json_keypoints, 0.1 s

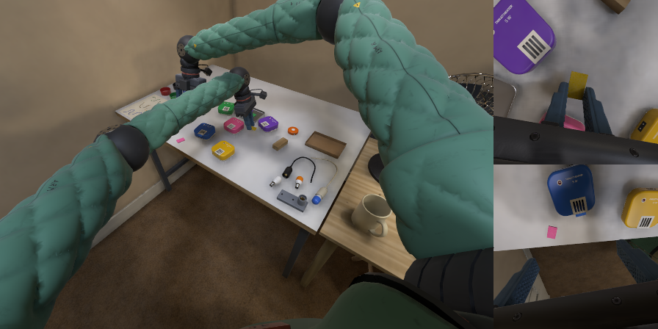R 921 -73 910, -18 19 -97, -73 -68 0, 105. L 869 -307 804, -17 -18 -97, -72 70 0, 21. Camera 143 -31 1375, 65 -23 -73, -33 -94 0
{"right": {"points": [941.9, -95.5, 1026.0, 966.3, -30.5, 909.9, 875.1, -115.4, 910.1]}, "left": {"points": [890.1, -285.6, 920.3, 854.5, -293.1, 804.1, 884.0, -321.8, 804.2]}}

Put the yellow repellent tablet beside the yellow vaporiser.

{"right": {"points": [942.1, -95.2, 1025.7, 966.4, -30.2, 909.6, 875.3, -115.2, 909.9]}, "left": {"points": [857.0, -272.2, 939.3, 825.5, -283.8, 822.7, 853.6, -304.9, 822.6]}}
